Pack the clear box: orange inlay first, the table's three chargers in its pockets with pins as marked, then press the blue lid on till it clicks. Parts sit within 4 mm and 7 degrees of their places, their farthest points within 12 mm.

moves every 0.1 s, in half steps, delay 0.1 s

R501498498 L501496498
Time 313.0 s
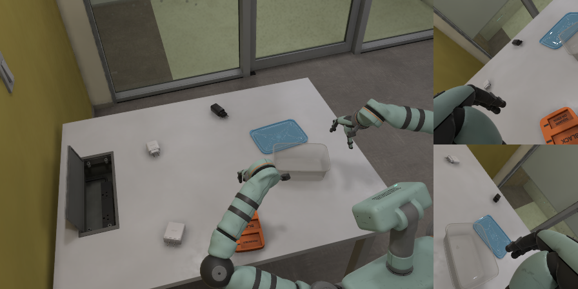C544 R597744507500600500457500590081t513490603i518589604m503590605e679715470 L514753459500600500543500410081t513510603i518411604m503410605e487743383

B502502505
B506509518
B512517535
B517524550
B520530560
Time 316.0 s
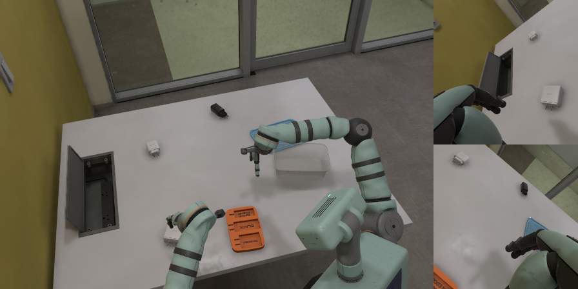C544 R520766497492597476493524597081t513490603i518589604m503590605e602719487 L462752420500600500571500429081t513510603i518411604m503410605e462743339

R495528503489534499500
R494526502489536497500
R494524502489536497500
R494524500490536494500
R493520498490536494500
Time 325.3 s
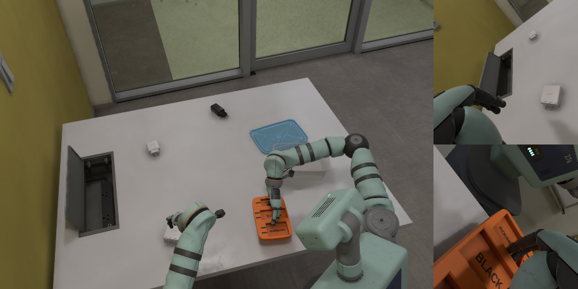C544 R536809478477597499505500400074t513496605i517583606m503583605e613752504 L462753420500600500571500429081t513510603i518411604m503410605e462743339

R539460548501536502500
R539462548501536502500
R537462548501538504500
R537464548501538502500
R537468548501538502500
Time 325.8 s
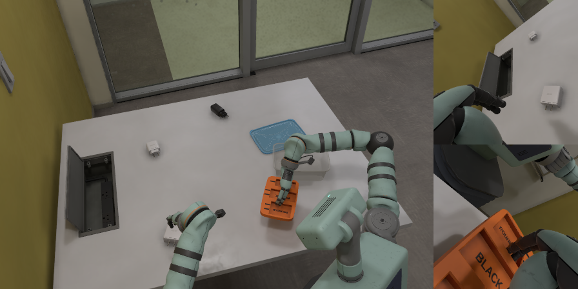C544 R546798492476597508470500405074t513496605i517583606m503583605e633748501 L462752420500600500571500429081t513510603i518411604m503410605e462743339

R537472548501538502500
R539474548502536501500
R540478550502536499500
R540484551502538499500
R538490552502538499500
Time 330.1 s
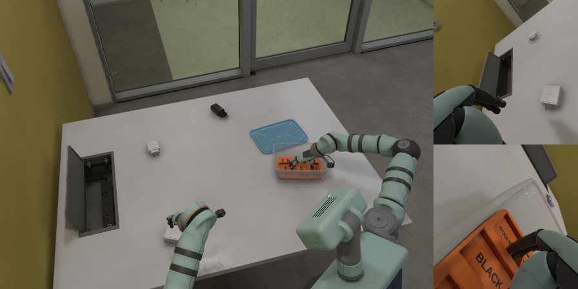C544 R576823545503598521400501507074t512496605i517583606m503583605e652753494 L462752420500600500571500429081t513510603i518411604m503410605e462743339

hold
Rt500522501i500486502m500492500
Rt500507501i500495501m500497500
Rt500499500i500501500m500501500
Rt500499500i500501500m500501500
Rt500499500i500502500m500502500
Rt500499500i500502500m500503500
Rt500497499i500502499m500504500
hold
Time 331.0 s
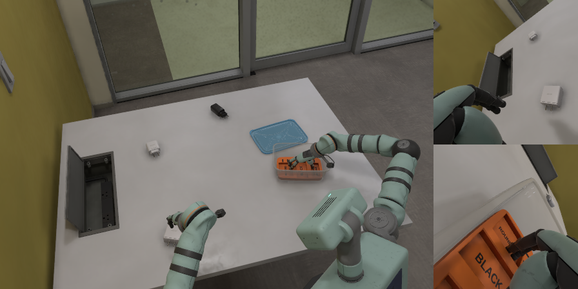C544 R576823545503598521400501507081t512492604i518586605m503587605e652753494 L462752420500600500571500429081t513510603i518411604m503410605e462743339

hold
Ri500503499
Ri500504499
hold
hold
hold
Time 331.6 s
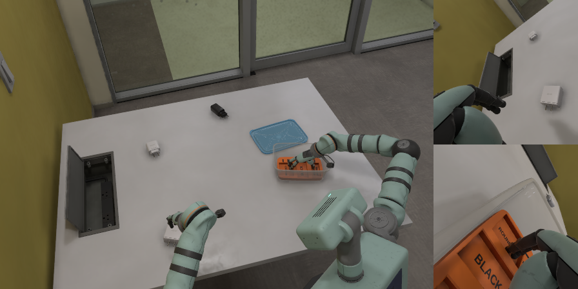C544 R576823545503598521400501507081t512490603i518588605m503589605e652753494 L462752420500600500571500429081t513510603i518411604m503410605e462743339

Rm500501500
Rt501499500
hold
hold
Ri500501500
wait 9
R501494498
R501482498
R499466498
R499446498
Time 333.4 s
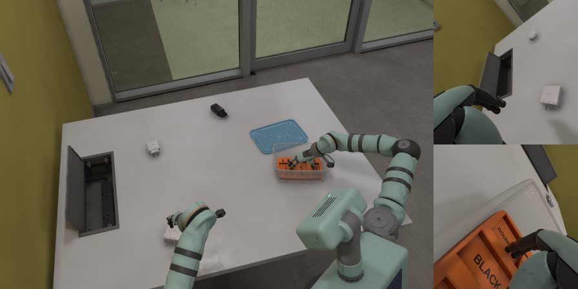C544 R576821545503598521400501507081t513489603i518588605m503590605e652752494 L462752420500600500571500429081t513510603i518411604m503410605e462743339

R499428498
R499418498
R499418496
R499436498
R499458498
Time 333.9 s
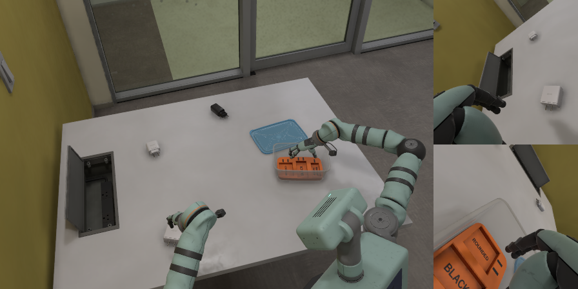C544 R576803545503598521400501507081t513489603i518588605m503590605e655749491 L462752420500600500571500429081t513510603i518411604m503410605e462743339

R499478498
R501490498
hold
hold
L504496507
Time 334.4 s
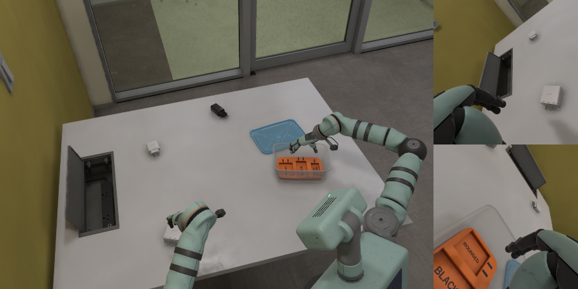C544 R576798545503598521400501507081t513489603i518588605m503590605e655749491 L462752420500600500571500429081t513510603i518411604m503410605e462743339

L507496521499500498500
L512496538
L516496554499498496500
L518498559
L519496557501498498500
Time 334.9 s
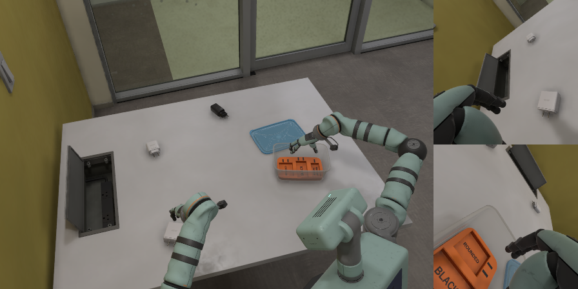C544 R576798545503598521400501507081t513489603i518588605m503590605e655749491 L464752428502600499571498430081t513510603i518411604m503410605e462741348

L515496543501498498500
L509496527
L504498509
hold
hold
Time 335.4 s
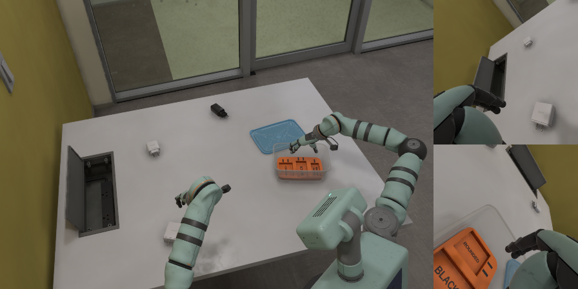C544 R576798545503598521400501507081t513489603i518588605m503590605e655749491 L468752439504600499572496431081t513510603i518411604m503410605e463740358

L499496496
hold
B498498503
B494496507
B489493512
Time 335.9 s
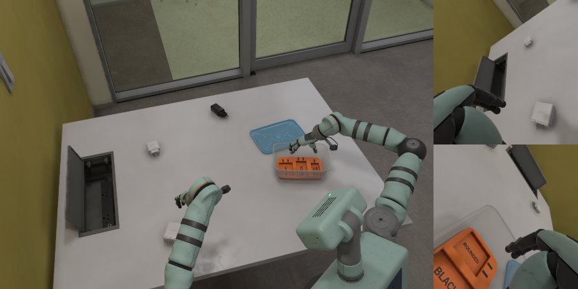C544 R575798545503598521400501507081t513489603i518588605m503590605e655749491 L467752438504600499572496431081t513510603i518411604m503410605e464740358

L507494494500500500500 B484489518
B480486523
B476483527
B472480532
B468477537
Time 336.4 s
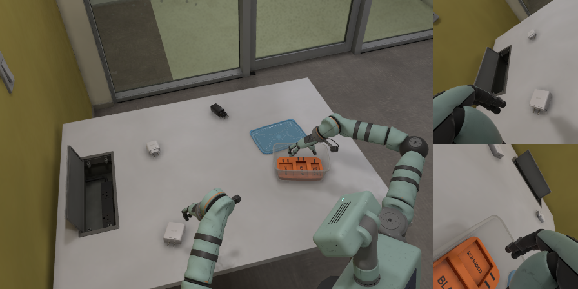C544 R574798541501598522400501499081t513489603i518588605m503590605e658749493 L475752425504600499578496437081t513510603i518411604m503410605e476740346

B465475541
B462472544
B458469549
B455467553
B453465555
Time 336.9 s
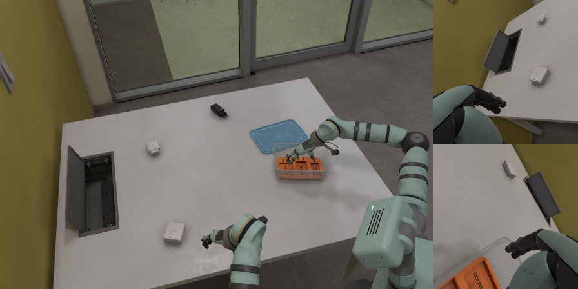C544 R570798532497598521402501482081t513489603i518588605m503590605e661749499 L493752402505600500587496451081t513510603i518411604m503410605e506740325

B450463558
B448461561
B446459563
B445458565
B443457567
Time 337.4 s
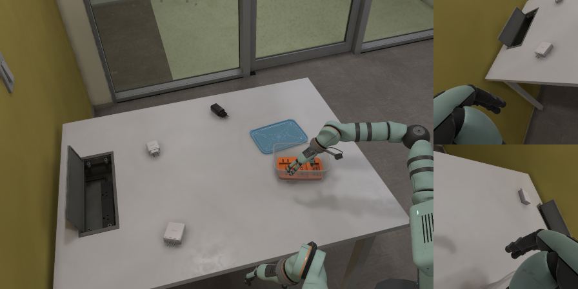C544 R569798519492598520409501459081t513489603i518588605m503590605e665749508 L524752375504600501596496473081t513510603i518411604m503410605e553740304

B443457568
B442456569
B442455569
B442455569
B442456568
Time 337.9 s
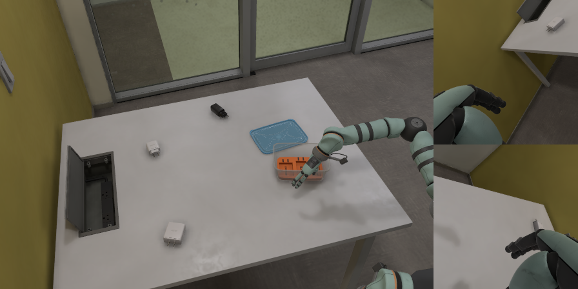C544 R571798505487598517422501437081t513489603i518588605m503590605e666749519 L565752354504600502600496499081t513510603i518411604m503410605e611740293

B443457567
B444457566
B445458565
B447460563
B448461560
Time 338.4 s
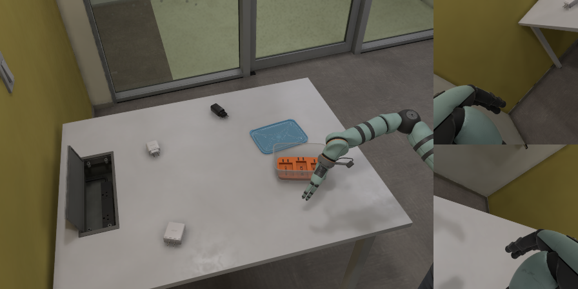C544 R576798493483598514441501419081t513489603i518588605m503590605e664749530 L609752345503600503597496524081t513510603i518411604m503410605e669740297

B451463557
B453465555
B456468552
B459470548
B463473543
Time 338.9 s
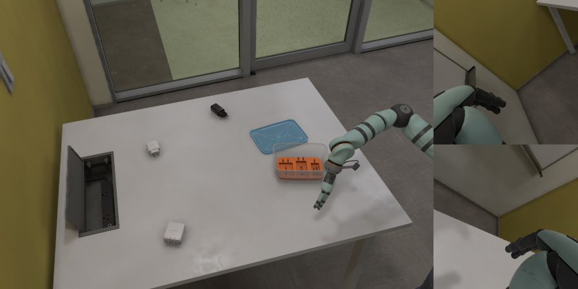C544 R583798484481598510459501409081t513489603i518588605m503590605e661749539 L646752346502600504590496544081t513510603i518411604m503410605e716740313

B466475540
B469478536
B473481531
B477484526
B481487521
